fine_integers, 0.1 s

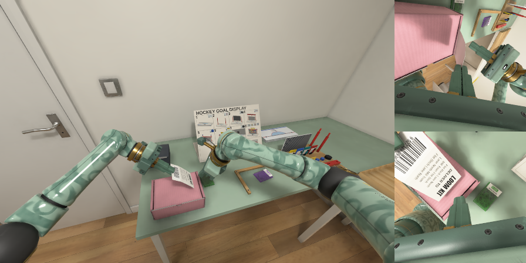R 497 -126 135, 28 37 -89, 82 -58 1, 0. L 503 -6 184, -27 -76 -59, 0 -61 79, 0. Base. Camera 158 -22 578, 81 -20 -55, -24 -97 0
49721,-12609,13518,-25411,-13177,-6362,0,50300,-555,18431,22117,-1510,-2972,8,0,0,0

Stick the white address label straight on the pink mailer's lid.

49732,-12616,13504,-25413,-13169,-6356,0,50289,-441,17677,22122,-1458,-3074,0,2,-6,2
